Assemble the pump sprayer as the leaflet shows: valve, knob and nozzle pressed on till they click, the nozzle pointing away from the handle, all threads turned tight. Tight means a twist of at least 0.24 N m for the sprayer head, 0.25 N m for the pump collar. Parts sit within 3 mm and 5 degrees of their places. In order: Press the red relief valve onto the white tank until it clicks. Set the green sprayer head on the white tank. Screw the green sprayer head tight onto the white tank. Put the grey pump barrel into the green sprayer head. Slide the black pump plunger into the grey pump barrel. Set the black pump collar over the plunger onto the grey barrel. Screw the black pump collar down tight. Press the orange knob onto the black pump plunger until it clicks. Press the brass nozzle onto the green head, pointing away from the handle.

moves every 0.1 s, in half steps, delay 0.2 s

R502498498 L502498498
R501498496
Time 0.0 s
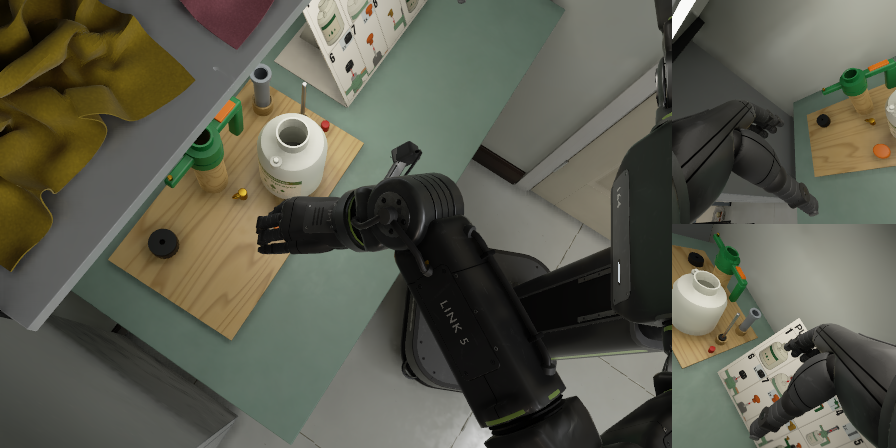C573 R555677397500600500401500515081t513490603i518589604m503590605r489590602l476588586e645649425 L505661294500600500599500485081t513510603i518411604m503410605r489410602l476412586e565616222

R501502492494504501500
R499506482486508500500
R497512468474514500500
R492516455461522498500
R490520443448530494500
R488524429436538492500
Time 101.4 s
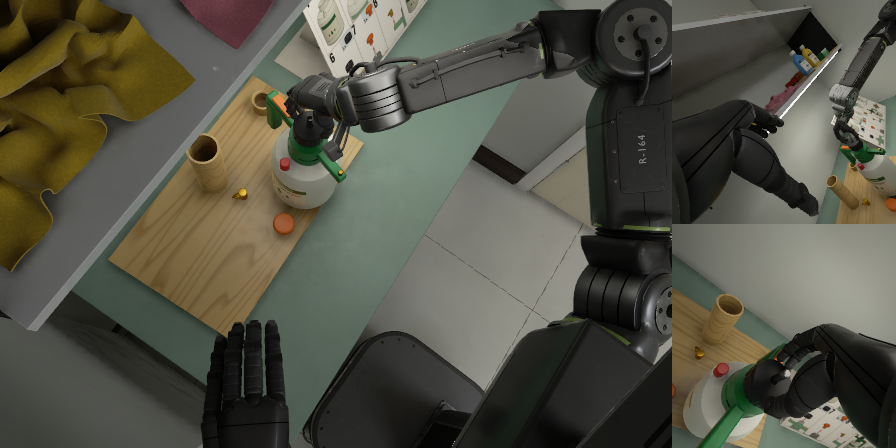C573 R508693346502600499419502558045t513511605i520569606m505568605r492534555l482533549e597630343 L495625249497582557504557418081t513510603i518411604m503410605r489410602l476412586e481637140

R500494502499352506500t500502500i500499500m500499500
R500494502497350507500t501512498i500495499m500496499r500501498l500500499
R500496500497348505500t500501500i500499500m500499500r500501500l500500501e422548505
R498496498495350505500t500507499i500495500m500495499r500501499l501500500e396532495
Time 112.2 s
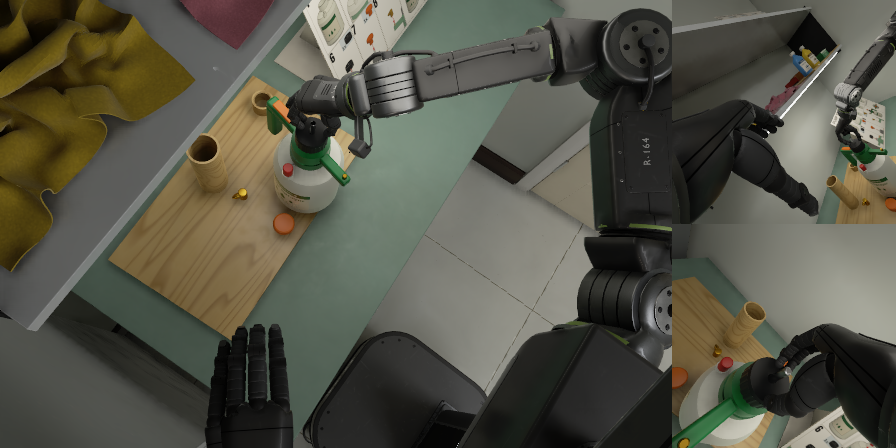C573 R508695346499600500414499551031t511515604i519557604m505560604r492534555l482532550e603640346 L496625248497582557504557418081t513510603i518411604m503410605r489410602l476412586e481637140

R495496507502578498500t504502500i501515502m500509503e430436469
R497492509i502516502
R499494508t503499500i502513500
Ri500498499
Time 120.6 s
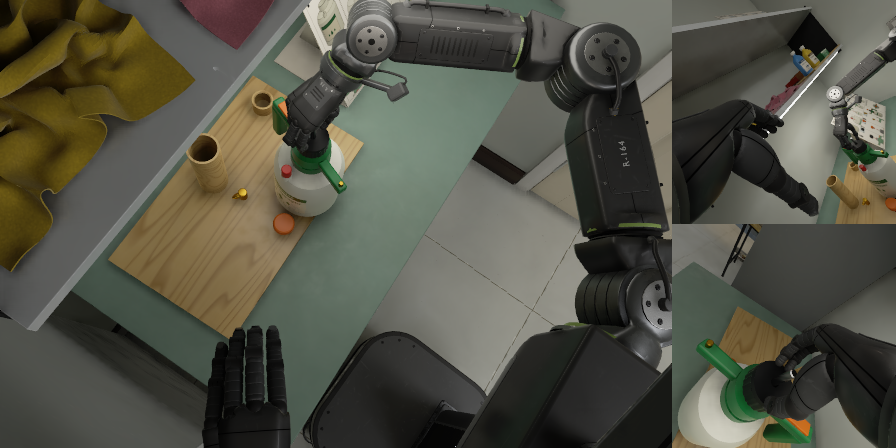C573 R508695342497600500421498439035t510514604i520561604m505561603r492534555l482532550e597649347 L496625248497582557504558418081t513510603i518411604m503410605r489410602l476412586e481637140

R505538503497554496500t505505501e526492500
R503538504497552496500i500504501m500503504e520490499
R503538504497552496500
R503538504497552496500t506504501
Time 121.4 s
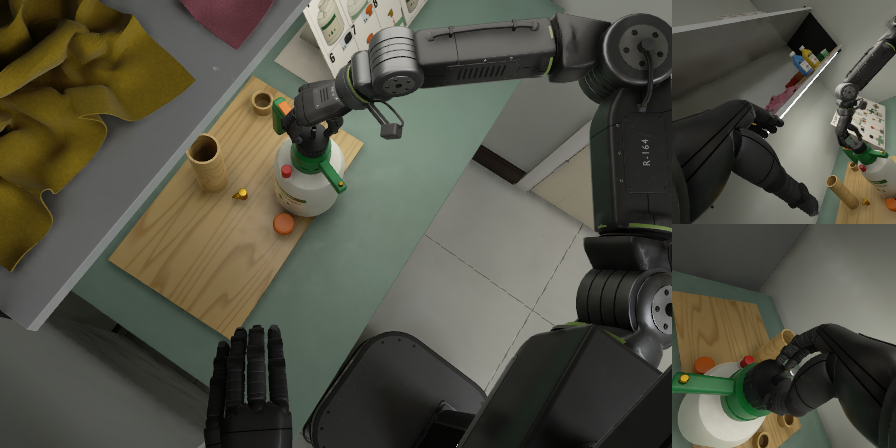C573 R508695343497600501400497495035t511516604i520564606m505563604r492534555l482532550e606642347 L496625248497582557504557418081t513510603i518411604m503410605r489410602l476412586e481637140

R502540502498554498500t506504501i500499500
R502540502495554497500i499498499m501503504
R502540502496554499500
R501540504495554497500t507504500e476498500
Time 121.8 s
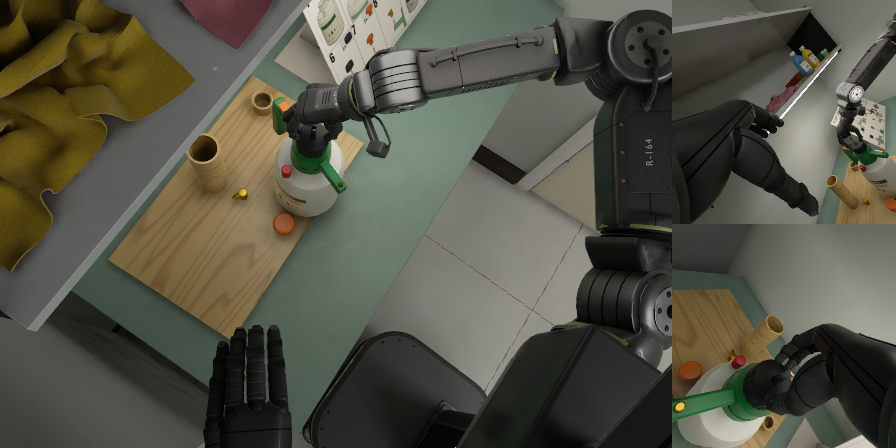C573 R508695343497600502402497520035t511516605i521565606m505563605r492534555l482532550e606640346 L496625248497582557504557418081t513510603i518411604m503410605r489410602l476412586e481637140

R500540502497556496500t507503500e474498500
R500540502497556496500e465498500
R500540502497556496500e461498498
R501540504495550497500t509503500m500501504
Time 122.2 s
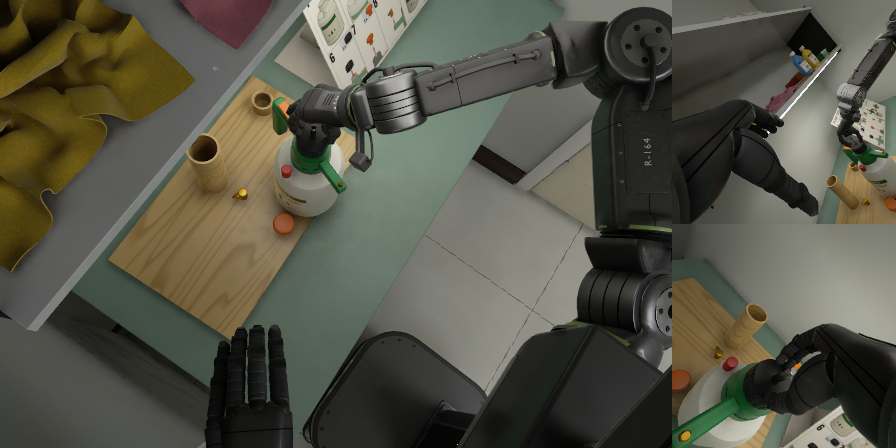C573 R509695343497600502412497547034t511517605i520563605m506564605r492534555l482532550e603639346 L496625248497582557504557418081t513510603i518411604m503410605r489410602l476412586e481637140

R497504507500496500500
Rt513503500
Rt514503499
Rm498502502
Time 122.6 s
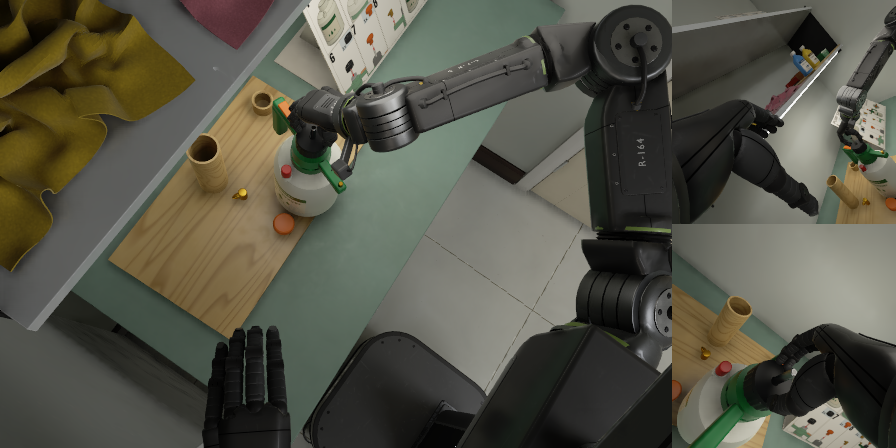C573 R508695343498600504420496560035t511515605i520563605m507563606r492534555l482532550e599637346 L495625248497582557504557418081t513510603i518411604m503410605r489410602l476412586e481637140

Rt504504499m498503501
hold
R506524499495502497500
R508540501491502495500t500503500m499502500
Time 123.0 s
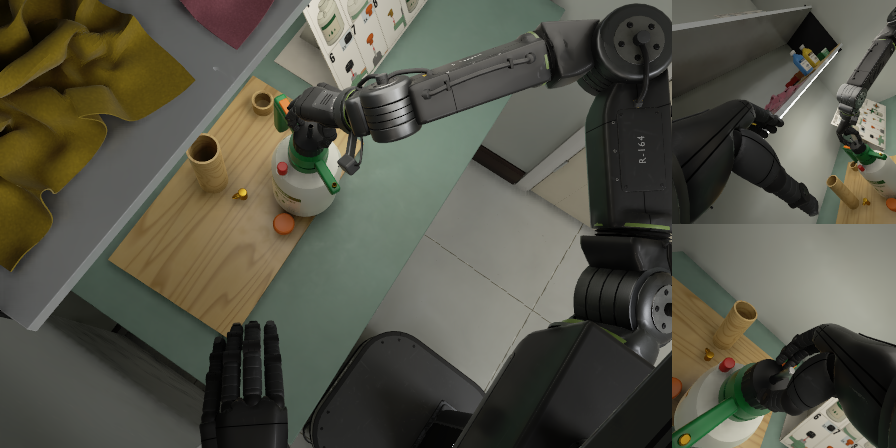C573 R508695343497600503416496554034t520516604i520563605m505563607r492534555l482532550e602638346 L495625249497582557504557418081t513510603i518411604m503410605r489410602l476412586e481637140

R510544500491518493500t499503500
R509542503493536495500t498503500
R509540503495552495500t497503500
R507540505495560495500t496502500i500498501e453498496
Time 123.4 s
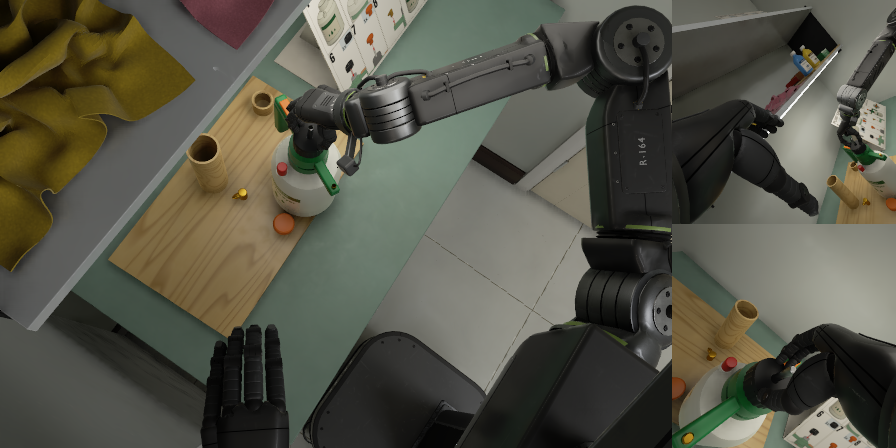C573 R508695342497600501420497560035t518517604i520564605m505566605r492534555l482532550e600638346 L495625248497582557504558418081t513510603i518411604m503410605r489410602l476412586e481637140

R507540507495550493500t497501500m499497502
hold
Rm499495502
Rt503500500
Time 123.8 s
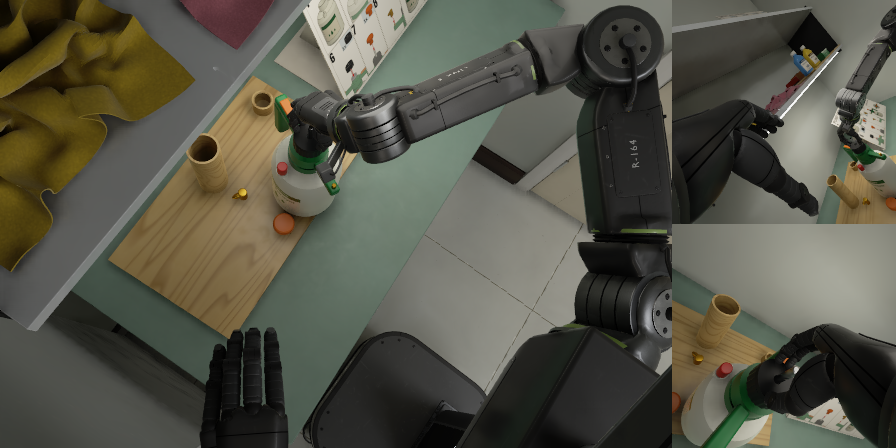C573 R507695342497600502438496578034t510518604i521562605m506567605r492534555l482532550e595636345 L495625247497582558504558418081t513510603i518411604m503410605r489410602l476412586e481637141

Ri498499501m498494502
hold
Rt504500501i497500501m498494502
R509534505493494493500m499494502
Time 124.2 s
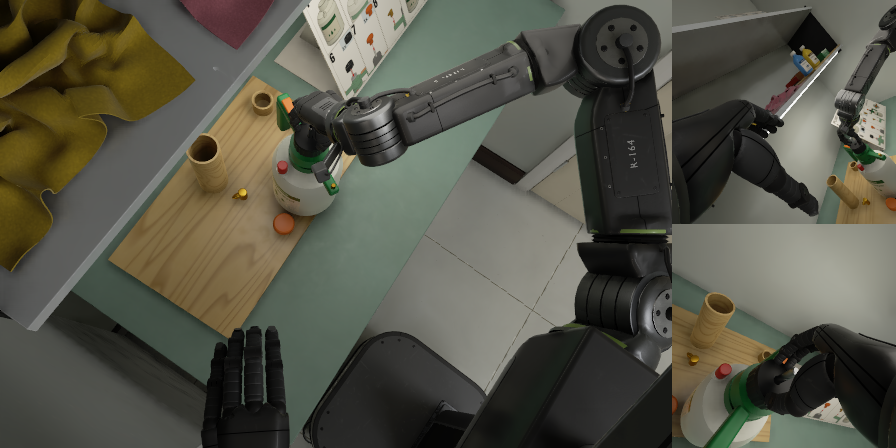C573 R508695342497600503439496579034t511517604i521562605m505565605r492534555l482532550e595636345 L495625248497582557504558418081t513510603i518411604m503410605r489410602l476412586e481637141

R511526506493482493500i497501500
R511518506493472493500t504500500m499493501
R511508506493468493500i498501500m500493501
R509502503493474495500
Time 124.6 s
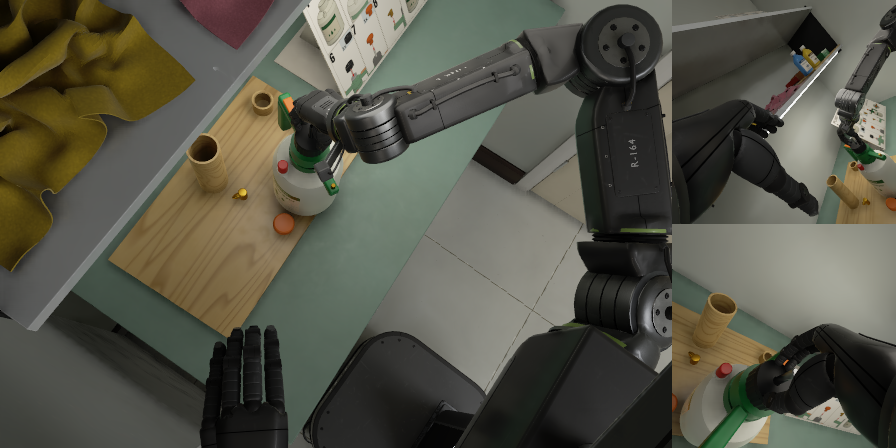C573 R508695343497600503435496576034t513516605i519561605m505564605r492534555l482532550e596636345 L495625248497582557504557418081t513510603i518411604m503410605r489410602l476412586e481637141

R508496501495484497500i500502500
R506494497t498501500i501501500
R506496497t497500500
Ri501500500m500501500
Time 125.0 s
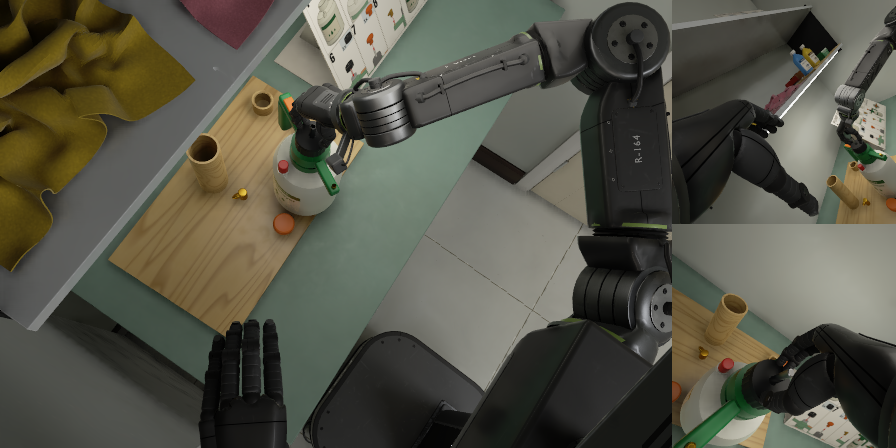C573 R508695343499600501425499566033t516516605i518563605m505560606r492534555l482532550e599637345 L495625249498582557504557418081t513510603i518411604m503410605r489410602l476412586e481637140

Rm500504499
hold
Rm501503499
R502500500500496500500
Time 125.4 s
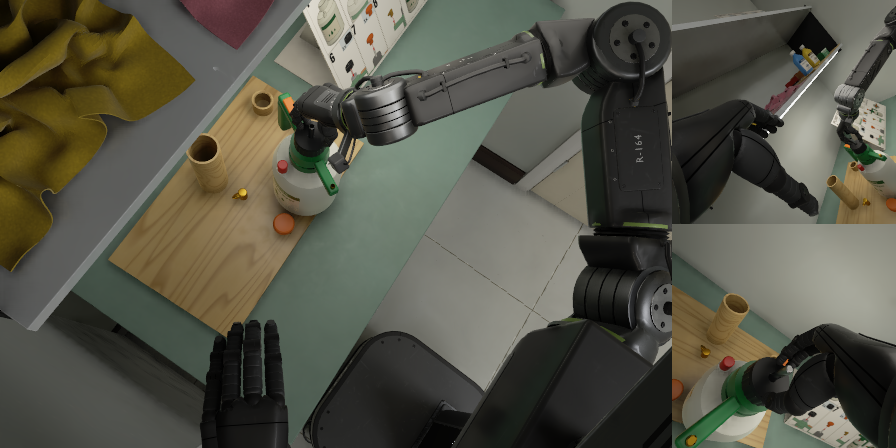C573 R509694343500600500425500566033t513516605i519563605m505560606r492534555l482532550e600637345 L495625249497582557504557418081t513510603i518411604m503410605r489410602l476412586e481637140

R498498500500466500500
R496498501500428500500e529510503
R496498501500394502500
R498498502500376502500
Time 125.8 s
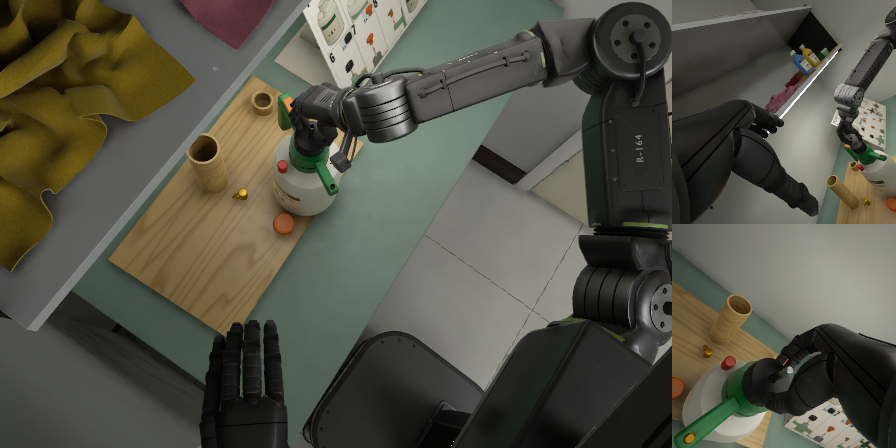C573 R508694343501600500417501555034t513516605i519563605m506562605r492534555l482532550e602638346 L495625249497582557504557418081t513510603i518411604m503410605r489410602l476412586e481637140

R498498502499370504500
R499496504499368504500
R498496502497366505500
R498496498497368505500
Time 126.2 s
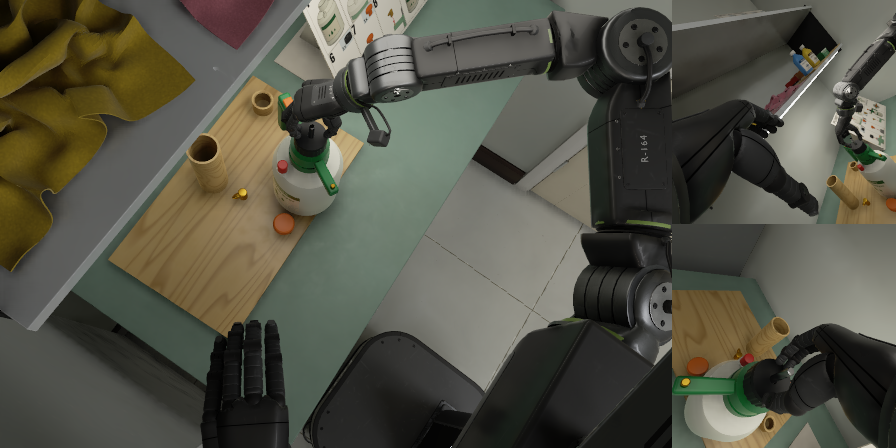C573 R508694344502600500400502491034t513516605i519563605m506562605r492534555l482532550e604642347 L495625249497582557504557418081t513510603i518411604m503410605r489410602l476412586e481637140

R499510496497398505500e443530501
R499524496497436505500
R501534496
R504540497i501500500
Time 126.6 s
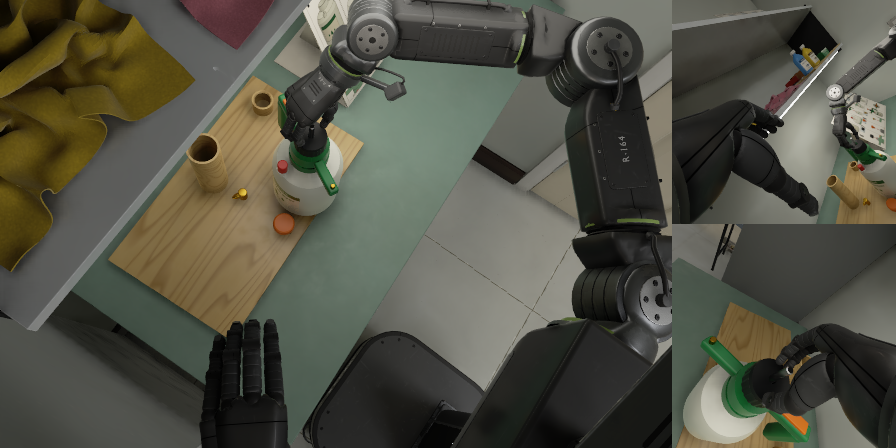C573 R508695344500600499420500440034t513516605i519563605m506562605r492534555l482532550e598647347 L495625249497582557504557418081t513510603i518411604m503410605r489410602l476412586e481637140

R506540497500510500500m500502501
R504540499500526498500
R504540501499538496500m500503501
R504540501499544496500t502502500i502502501
